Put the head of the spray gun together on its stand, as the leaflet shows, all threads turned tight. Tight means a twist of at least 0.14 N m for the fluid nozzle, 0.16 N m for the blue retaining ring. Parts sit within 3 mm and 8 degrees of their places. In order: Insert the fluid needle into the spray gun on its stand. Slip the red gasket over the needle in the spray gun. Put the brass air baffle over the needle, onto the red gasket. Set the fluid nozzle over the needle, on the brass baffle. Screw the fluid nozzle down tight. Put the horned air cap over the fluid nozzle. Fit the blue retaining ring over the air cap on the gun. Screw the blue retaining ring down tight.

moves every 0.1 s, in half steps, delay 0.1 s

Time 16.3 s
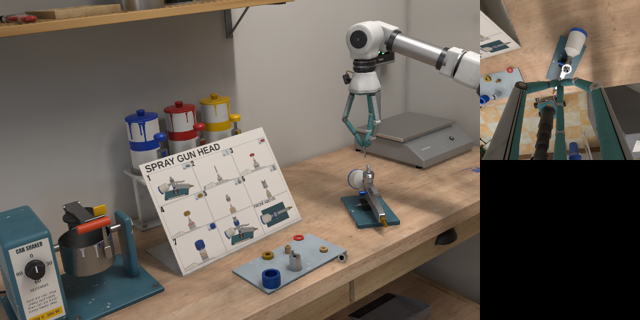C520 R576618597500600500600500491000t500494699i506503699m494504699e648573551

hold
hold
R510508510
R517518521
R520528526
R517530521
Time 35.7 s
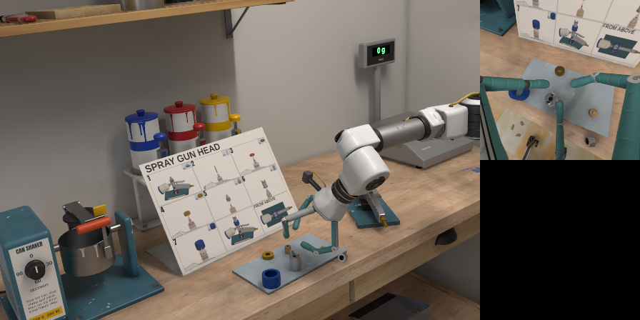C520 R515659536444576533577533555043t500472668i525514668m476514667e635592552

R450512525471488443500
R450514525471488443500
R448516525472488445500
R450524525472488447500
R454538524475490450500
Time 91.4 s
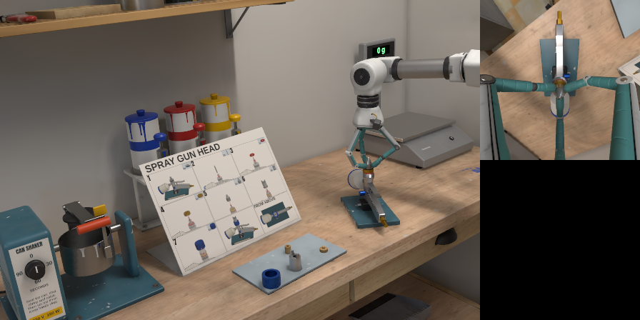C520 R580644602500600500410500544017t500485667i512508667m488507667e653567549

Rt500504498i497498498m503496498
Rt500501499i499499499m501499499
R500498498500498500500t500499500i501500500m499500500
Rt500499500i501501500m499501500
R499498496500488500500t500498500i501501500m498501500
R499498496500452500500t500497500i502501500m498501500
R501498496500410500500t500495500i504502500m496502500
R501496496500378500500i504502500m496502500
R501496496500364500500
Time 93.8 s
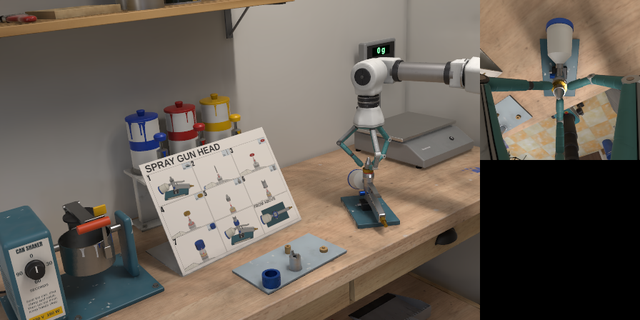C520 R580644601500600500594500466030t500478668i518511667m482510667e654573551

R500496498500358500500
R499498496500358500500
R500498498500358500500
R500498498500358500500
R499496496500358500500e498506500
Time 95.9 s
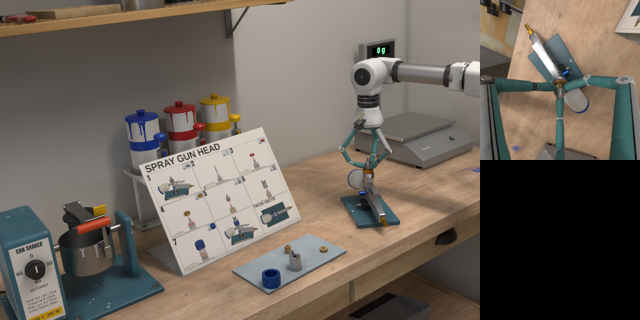C520 R580644602500600500450500587017t500485668i513507668m487507668e654576551

R500498498500548500500t500504497i497498497m503499497e496496499
R501498496500590500500t500507496i494497496m505497496
R499496496500622500500t500508496i491496496m507495496
R501496496500636500500
R502496498500640500500
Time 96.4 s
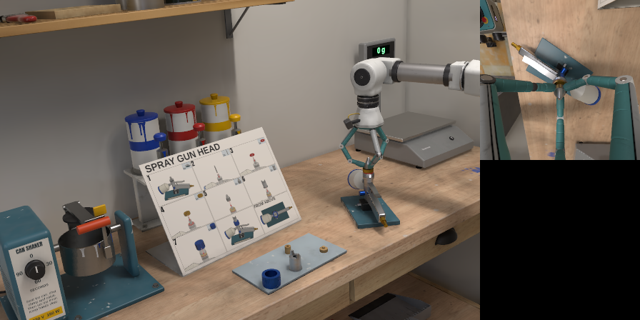C520 R580644602500600500498500600016t500486667i513506667m488507667e654574551

R502496498500640500500i492497496m507495496e498496498
R502496498500640502500
R502496498500642502500
R501496496500642500500
R501496496500642500500
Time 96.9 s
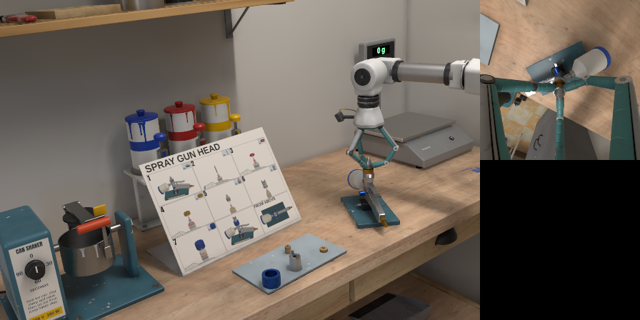C520 R580644602500600500584500555016t500486667i512506667m488507667e654574551

R499496496500642500500e496494499
R499496496500642500500
R499496496500640500500
R501496496500640500500
R501496496502640500500
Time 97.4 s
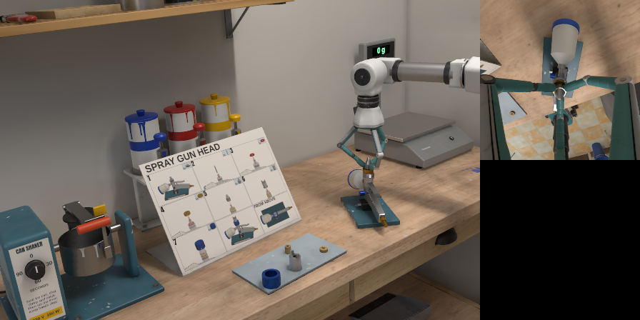C520 R580644602500600500591500458016t500486667i512507667m488507667e654572550

R501496496502642500500
R499496496500642500500e496496499
R499496496500642500500
R499496496500642500500
R499496496500642500500
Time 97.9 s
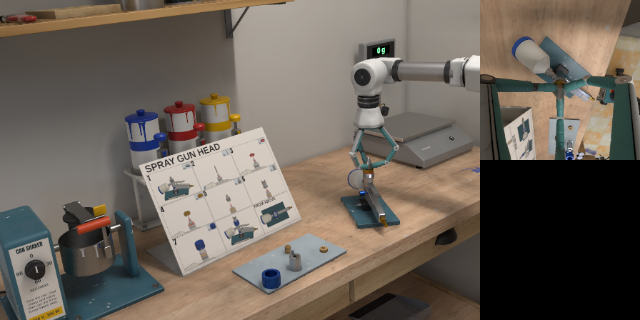C520 R580644601500600500512500401016t500486667i512507667m488507667e654571550

R499496496500642500500e496496499
R500498498500640500500
R500496498500640500500
R500496498500642500500
R500498498500642500500e494494499
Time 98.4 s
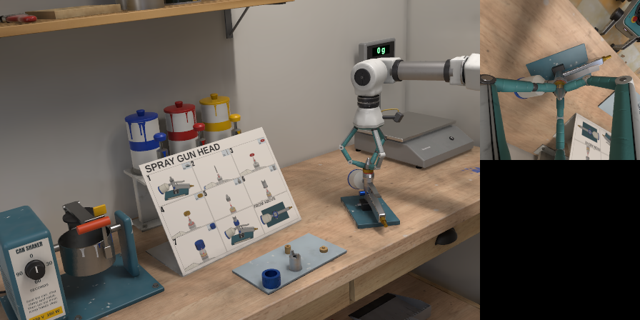C520 R580644601500600500422500437016t500486667i512507667m488508667e654570550

R500498498500642500500
R500498498500642500500
R500498498500634500500
R500496498500596500500
R500496498500552500500
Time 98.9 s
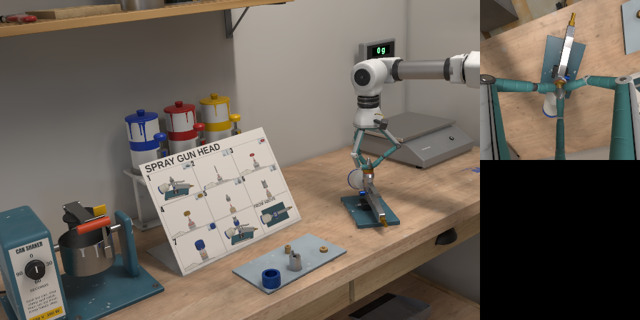C520 R580644601500600500405500531016t500486667i512507667m488507667e653568550

hold
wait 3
Rt500503499i495498498m503497498
R500496498500498500500t500501500i499500500m501500500
R500498498500496500500t500499500i501500500m499500500
R502498498500488498500t500499500i501501500m498501500
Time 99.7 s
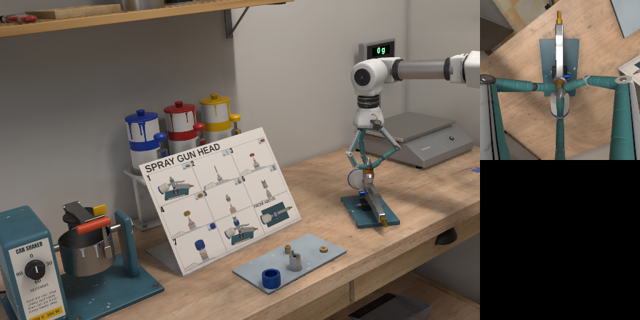C520 R580644602500600500410500544017t500485668i513507668m488508667e653568549

R501498496500452498500t500498499i502501499
R501498496500410498500t500497500i502502500m498502500
R499498496500376500500t500494500i505503500m495503500e497510503
R501496496500364500500t500496500i503503500m496502500
R501496496500360500500
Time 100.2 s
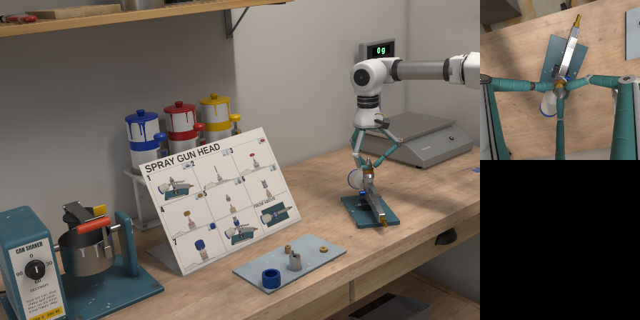C520 R580644602500600500400500505026t500480668i517509668m484510668e653569550

R501496496500358500500m499500500
R501498496500358500500
R501498496500358500500e498510502
R501496496500360500500
R499496496502360500500
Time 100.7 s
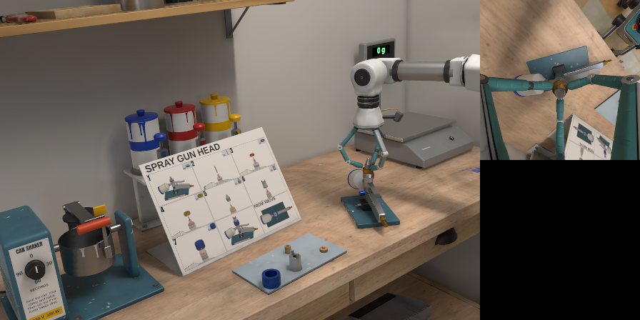C520 R580644602500600500443500418030t500478667i518511668m482511668e654571550

R500496498502358500500
R500498498500358500500e500508500
R502498498500358500500
R501498496500358500500
R499496496500358500500
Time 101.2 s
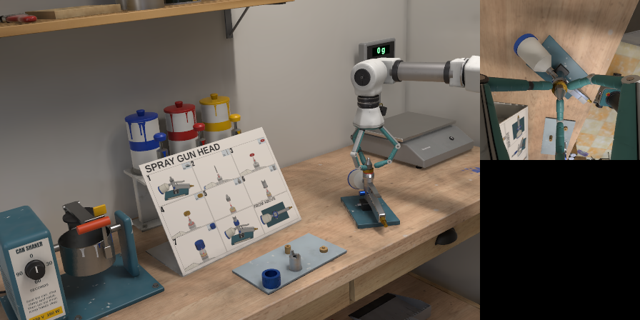C520 R580644602500600500540500408030t500478667i518511668m482511668e654571550

R499496496500358500500
R500496498500360500500
R500498498502360500500e500504500
R500498498500360500500
R499496496500358500500
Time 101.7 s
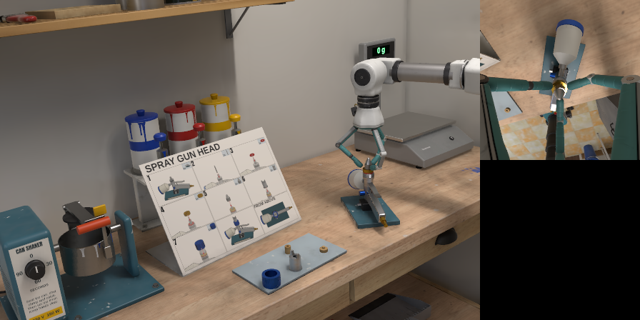C520 R580644602500600500599500485030t500478667i518511668m482511668e654573551

R499496496500358500500
R499498496500358500500
R501498496500358500500
R499496496500358500500
R499496496500358500500e498506500
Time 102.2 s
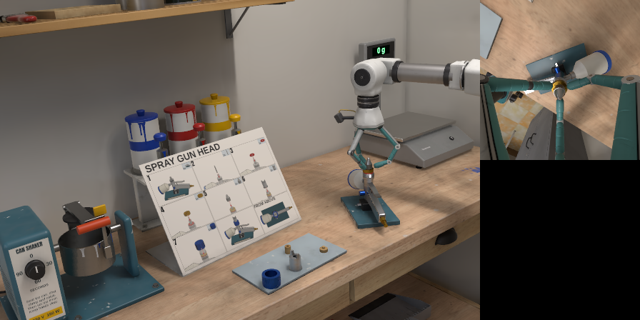C520 R580644602500600500565500576030t500478667i518511668m482511668e654574551

R499496496500358500500
R499496496500358500500
R499498496500366500500
R501498496500404500500
hold
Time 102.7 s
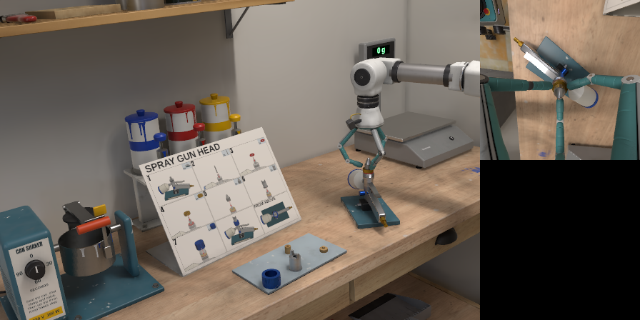C520 R580644602500600500469500595030t500478667i518511668m482511668e654575551

hold
hold
hold
hold
Rt500505500i496497500m504497500
R499496496502502500500
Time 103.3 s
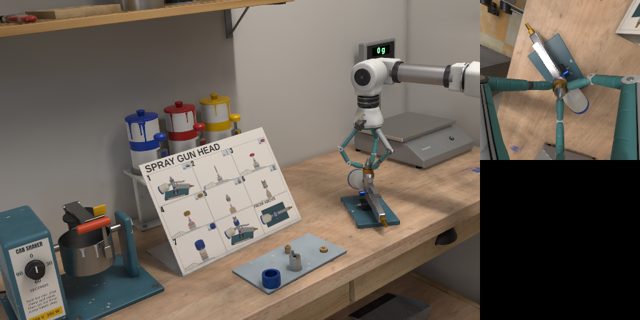C520 R580644602500600500449500586030t500478667i518511668m482511668e654576551

Rt500505500i496497500m504498500
R500496498500504500500t500505500i496498500m505498500
R500498498500504500500t500505500i496498500m505498500
R500498498500512500500t500501500i499500500m501500500
R500498498500548500500t500506496i493497496m506496496e496496499
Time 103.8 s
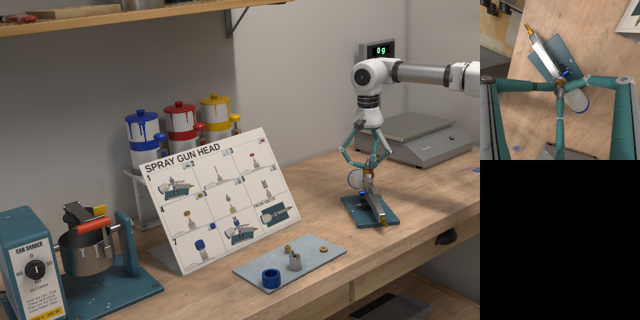C520 R580644602500600500451500587017t500485668i513507668m488507668e654576551

R500498498500590500500t500511492i487493492m512493492
R500498498500624500500t500515490i483491489m516490489
R500496498500638500500
R500496498500642500500
R499496496500644500500t500513492
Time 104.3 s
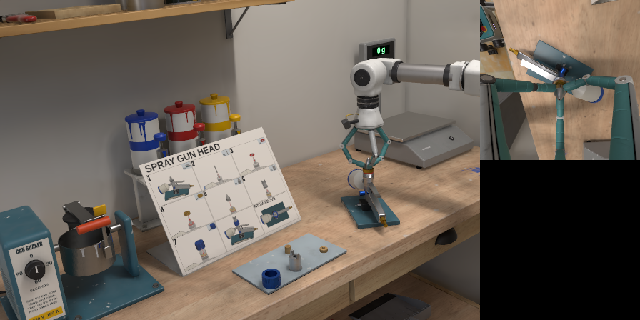C520 R580644602500600500509500600015t500486666i512506667m488507667e654575551

R499496496500644500500e496496499
R499496496500644502500
R499494496500644502500
R499494496500644502500
R499494496500644500500e496496499
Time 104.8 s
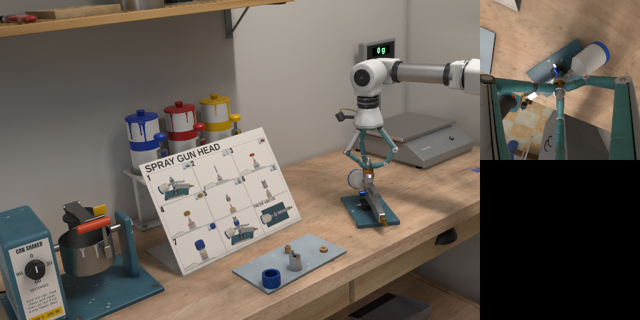C520 R580645602500600500590500544015t500486666i512506667m488508667e654574551

R499494496500644500500
R499494496500644500500
R499494496500644502500
R499494496500642502500e498492498
R499494496500642500500
